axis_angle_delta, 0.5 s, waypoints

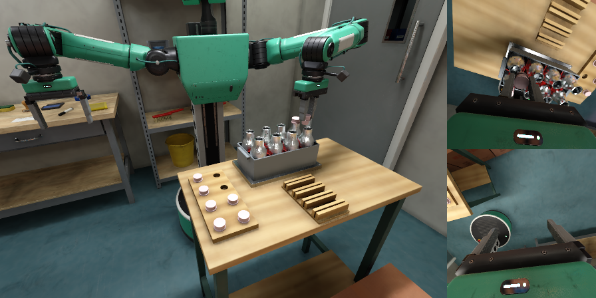R 440 -535 258, 0 0 -100, 0 -100 0, 110. L 544 213 206, 0 0 -100, 25 -97 1, 30. Base. Camera 1134 -253 466, -85 23 -48, 28 96 -4

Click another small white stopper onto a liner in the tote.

right position: 0.0 -0.1 0.0; rotation: -0.99 0.09 0.07 0.3
left position: -0.2 1.7 0.0; rotation: 0.52 -0.10 0.85 0.8; gripper: 2.0
base: 0.0 0.0 0.0
